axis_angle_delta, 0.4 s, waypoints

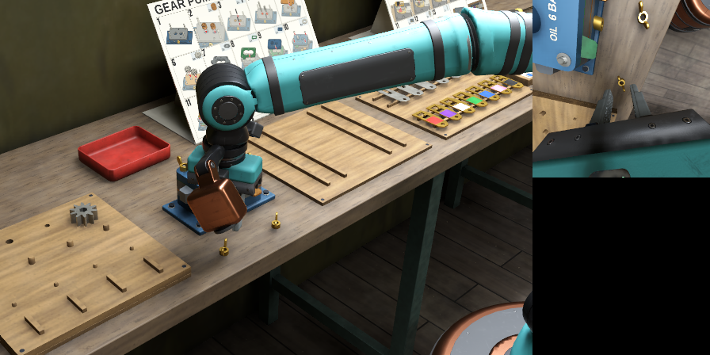R 735 -70 67, 0 0 -100, -85 52 0, 32. Camera 937 951 795, -22 -82 -53, -97 24 3

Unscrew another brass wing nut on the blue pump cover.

position: -3.6 -6.1 5.2; rotation: 0.00 0.00 -1.00 47.3
